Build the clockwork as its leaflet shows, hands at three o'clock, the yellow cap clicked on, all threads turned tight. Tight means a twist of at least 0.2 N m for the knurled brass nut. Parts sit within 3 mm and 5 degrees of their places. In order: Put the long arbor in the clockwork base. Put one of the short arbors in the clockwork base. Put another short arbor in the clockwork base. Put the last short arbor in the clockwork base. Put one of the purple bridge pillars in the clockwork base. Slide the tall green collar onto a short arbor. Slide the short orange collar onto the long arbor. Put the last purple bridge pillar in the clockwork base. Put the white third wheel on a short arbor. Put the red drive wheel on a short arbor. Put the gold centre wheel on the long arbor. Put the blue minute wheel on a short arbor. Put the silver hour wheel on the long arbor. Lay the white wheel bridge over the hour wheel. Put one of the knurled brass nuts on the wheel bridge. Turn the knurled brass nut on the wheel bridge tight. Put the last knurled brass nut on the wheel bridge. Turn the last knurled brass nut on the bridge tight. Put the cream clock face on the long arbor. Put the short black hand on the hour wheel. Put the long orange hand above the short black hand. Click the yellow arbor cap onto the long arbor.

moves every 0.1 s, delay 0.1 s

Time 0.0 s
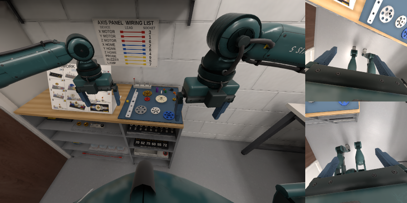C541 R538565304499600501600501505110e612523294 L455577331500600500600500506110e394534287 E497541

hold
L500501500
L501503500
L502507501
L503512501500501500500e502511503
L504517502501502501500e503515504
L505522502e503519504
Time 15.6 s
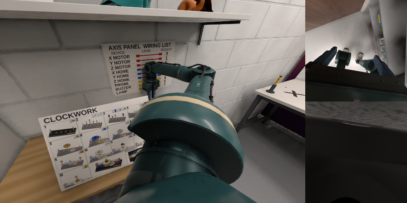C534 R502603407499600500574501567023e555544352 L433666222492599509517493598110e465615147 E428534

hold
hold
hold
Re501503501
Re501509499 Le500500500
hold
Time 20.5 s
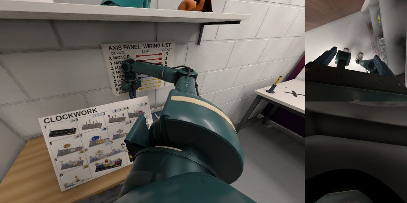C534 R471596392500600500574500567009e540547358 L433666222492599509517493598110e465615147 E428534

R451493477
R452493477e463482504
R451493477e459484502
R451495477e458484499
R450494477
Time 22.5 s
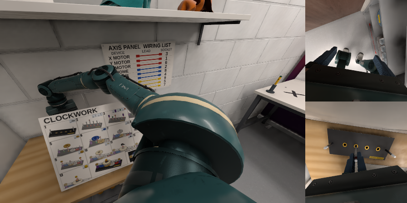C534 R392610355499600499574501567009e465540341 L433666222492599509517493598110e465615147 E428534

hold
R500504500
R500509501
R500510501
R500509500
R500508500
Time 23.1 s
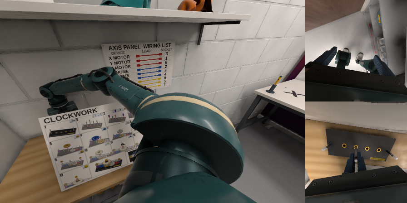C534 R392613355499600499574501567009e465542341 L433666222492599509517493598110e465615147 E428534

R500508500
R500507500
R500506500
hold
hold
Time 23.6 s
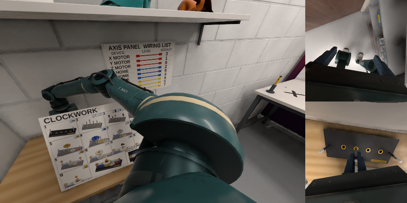C534 R392617355499600499574501567009e464544341 L433666222492599509517493598110e465615147 E428534

R500502500500500500510
hold
hold
hold
hold
R500499500
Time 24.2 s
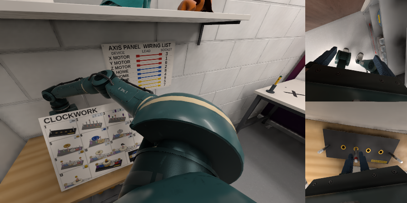C534 R392617355499600499574501567019e464544341 L433666222492599509517493598110e465615147 E428534

R500498500
R500491500
R500482500e502487501
R500474500
R502471501500500500504
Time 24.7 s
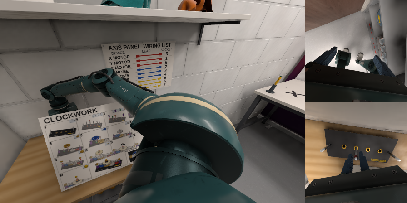C534 R392614355499600499574501567019e465542341 L433666222492599509517493598110e465615147 E428534

R513473506
R526476512
R539483518
R546490521
R549494522e548492524
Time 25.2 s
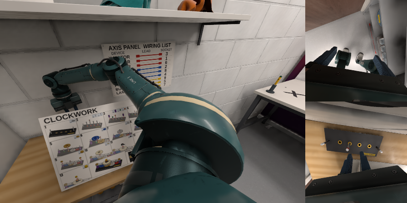C534 R402601359499600500574501567023e476534349 L433666222492599509517493598110e465615147 E428534

R550495523e548494520
R549496522e548497516
R550497523
R550497523
R550497523
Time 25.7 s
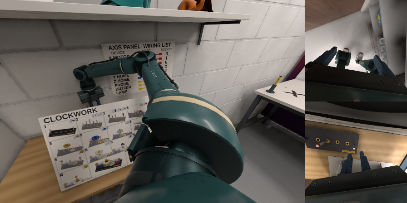C534 R427598371498600500574501567023e502532359 L433666222492599509517493598110e465615147 E428534

R550496523
R549496523
R549498523
R550499523
R550499523
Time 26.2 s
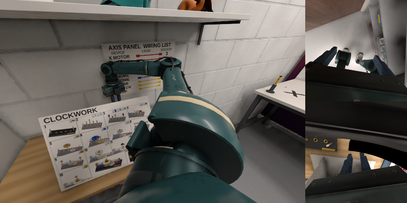C534 R453596383498600500574501567023e526539361 L433666222492599509517493598110e465615147 E428534

R550500523
R549502522
R549505522
R549507523e525521489
R549508523
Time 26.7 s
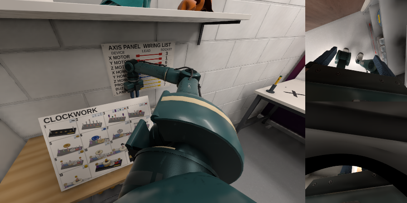C534 R479597395498600500574501567023e545549357 L433666222492599509517493598110e465615147 E428534

R548510522
R549511522
R549511523
R549511523
R548512522e510509492
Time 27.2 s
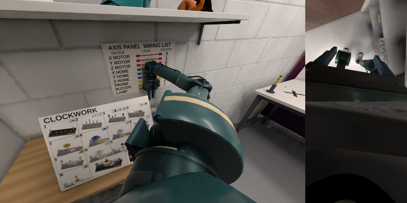C534 R505602407499600500574501567023e555557351 L433666222492599509517493598110e465615147 E428534

R547514521
R542515519
R535516517
R523515512
R513514507
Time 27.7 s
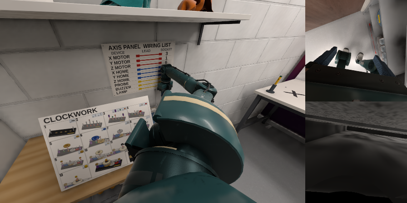C534 R528610417498600500574502567023e559559348 L433666222492599509517493598110e465615147 E428534

R505508502
hold
R500500500
hold
R500501500
R499507500
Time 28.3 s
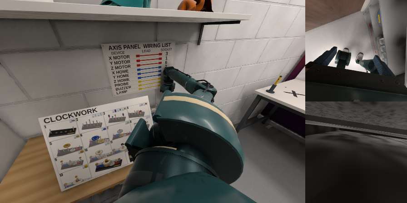C534 R531613419499600500574501567023e559560348 L433666222492599509517493598110e465615147 E428534

R499513500
R500515500
R500514500
R500513500
R500512500
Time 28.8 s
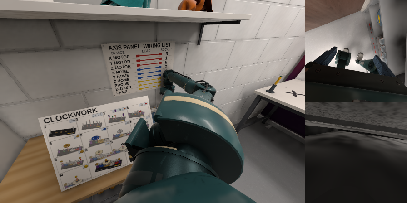C534 R531619419499600500574501567023e558560348 L433666222492599509517493598110e465615147 E428534

R500510500
R500507500
hold
hold
hold
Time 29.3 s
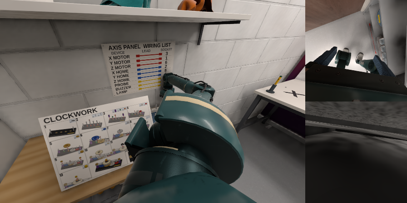C534 R531624419499600500574501567023e558561349 L433666222492599509517493598110e465615147 E428534

R500500500500500500477
hold
hold
hold
hold
hold
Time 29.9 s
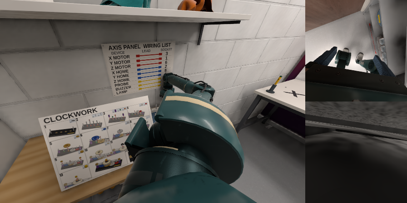C534 R531624419499600500574501567009e558561349 L433666222492599509517493598110e465615147 E428534

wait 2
R500482500e502499499
R499465499e503497499
R494455497e502495500
R486455494
R473464488
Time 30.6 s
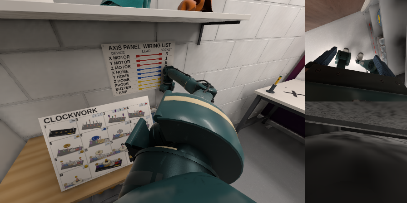C534 R529610418498600500574501567008e559560348 L433666222492599509517493598110e465615147 E428534

R462476482
R454486479
R451491477
R449493476
R450495476
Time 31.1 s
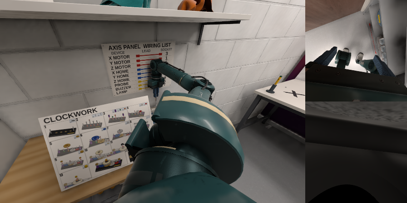C534 R511600409499600500574500567008e556557350 L433666222492599509517493598110e465615147 E428534

R450496477e483492510
R450496477e480490511
R450496477e477486512
R449496477
R450497477
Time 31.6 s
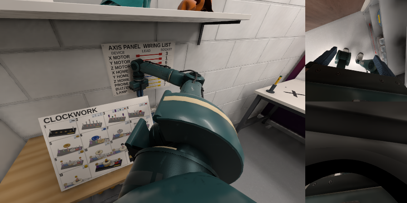C534 R482597396499600500574500567008e547551356 L433666222492599509517493598110e465615147 E428534

R450498477
R450499477
R450500477
R450500477e458479505
R450500477e458479502
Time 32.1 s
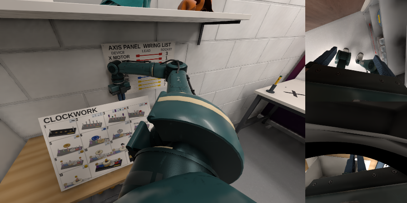C534 R458596385499600500574501567008e530541361 L433666222492599509517493598110e465615147 E428534

R450500477
R451502477
R450503477
R450505477
R452510478
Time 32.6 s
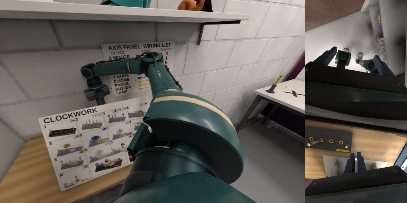C534 R429597372499600499574501567008e506533360 L433666222492599509517493598110e465615147 E428534

R453515478e452500485
R456523480e453505483
R460529482
R471533487
R480532491
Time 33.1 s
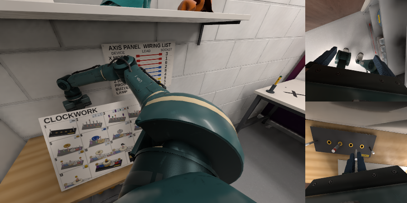C534 R407608361499600499574501567008e481535352 L433666222492599509517493598110e465615147 E428534

R491525496
R497518499
R500509501
hold
hold
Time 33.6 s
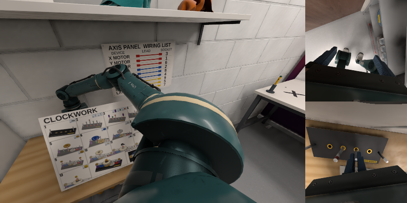C534 R403618360499600499574501567008e475541349 L433666222492599509517493598110e465615147 E428534

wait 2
R500501501
R500503501
R500506500
R500508499
R500508500
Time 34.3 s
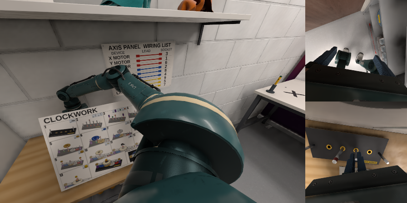C534 R403620360499600499574501567008e474542349 L433666222492599509517493598110e465615147 E428534

R500508500
R500508500
R500506500
R500503500
hold
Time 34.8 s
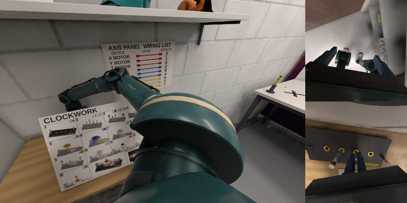C534 R403623360499600499574501567008e474544348 L433666222492599509517493598110e465615147 E428534

hold
R500502500500500500511
hold
hold
hold
R500494500
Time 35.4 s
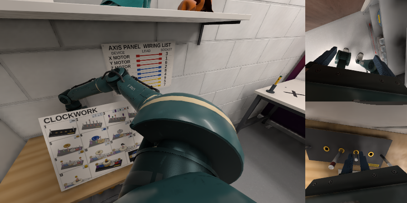C534 R403624360499600500574501567019e474545348 L433666222492599509517493598110e465615147 E428534

R500485500e501490501
R500475500e503485502
R500468500e505482502
R507468503500500500504
R519471509
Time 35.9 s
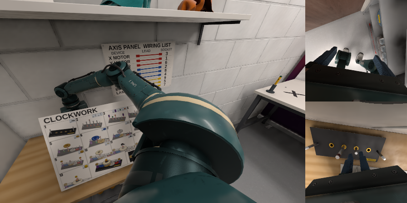C534 R403613360499600500574501567021e475539349 L433666222492599509517493598110e465615147 E428534

R533476516
R542481520
R547486522
R549488523
R550490523
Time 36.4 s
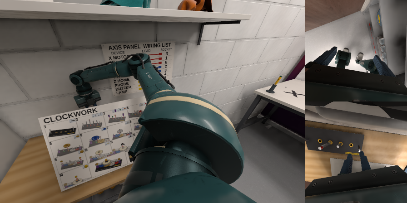C534 R422602369498600500574501567023e494533357 L433666222492599509517493598110e465615147 E428534

R549490523e547501508
R549491522
R549491523
R550493523
R549494523
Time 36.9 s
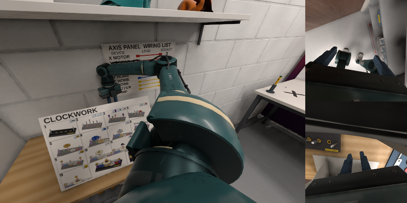C534 R448598381498600500574501567023e519536361 L433666222492599509517493598110e465615147 E428534

R550496523
R550498524
R550501524
R550505524
R550508523
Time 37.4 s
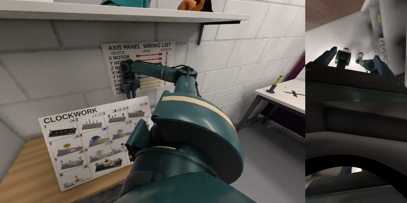C534 R475597393498600500574501567023e540546358 L433666222492599509517493598110e465615147 E428534

R550510523e525520488
R550511523e522519488
R548512523e518516489
R549514523
R548515523
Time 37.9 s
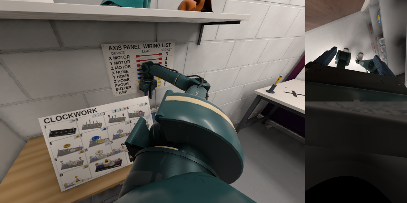C534 R500602405498600500574501567023e553556352 L433666222492599509517493598110e465615147 E428534

R545517521
R540518518
R529517514
R518516509
R509512504
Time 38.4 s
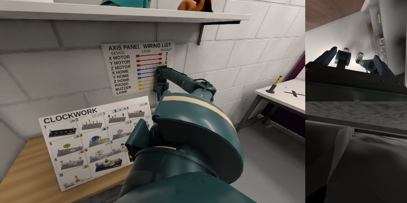C534 R519610414498600500574501567023e558559349 L433666222492599509517493598110e465615147 E428534

hold
R501501500
hold
hold
R499507500e499504500
R499514500e498504501
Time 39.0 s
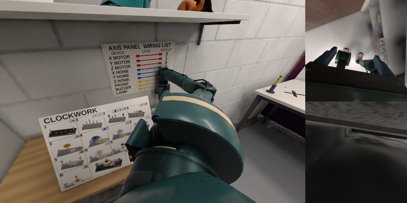C534 R522614415499600500574501567023e558559349 L433666222492599509517493598110e465615147 E428534

R500516500e499504500
R500514500
R500513500
R500512500
R500510500
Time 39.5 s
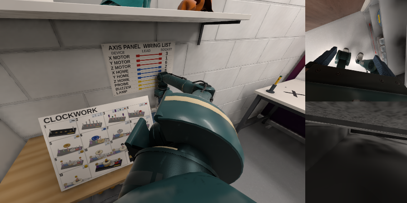C534 R521621415499600500574501567023e558560349 L433666222492599509517493598110e465615147 E428534

R500507500
hold
hold
hold
R500500500500500500477
hold
